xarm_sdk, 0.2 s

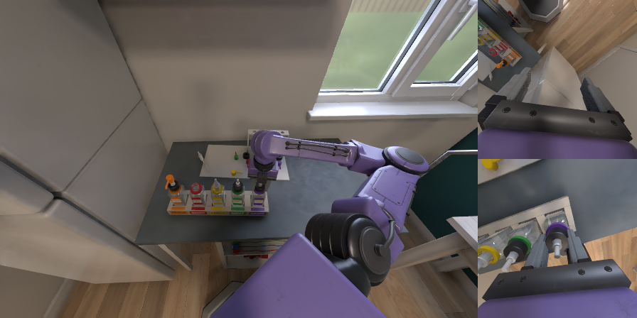R 337 -324 153, 0 0 -100, -72 -69 0, 37. L 380 250 533, 0 0 -100, 0 100 0, 94. Base. Head -38 46. Camera 114 -49 659, 55 -43 -72, -61 -79 0
right.set_servo_cartesian([336.9, -323.9, 153.3, -179.9, 0.1, -46.3])
right.set_gripper_position(336)
left.set_servo_cartesian([379.5, 249.6, 533.5, 179.9, 0.1, -180.0])
left.set_gripper_position(850)
base.move(0.0, 0.0, 0.0)
head.move(-37.9, 46.1)

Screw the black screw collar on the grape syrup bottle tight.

right.set_servo_cartesian([336.4, -324.7, 152.2, -179.9, 0.1, -82.3])
right.set_gripper_position(255)
left.set_servo_cartesian([379.4, 249.6, 533.5, 179.9, 0.1, -180.0])
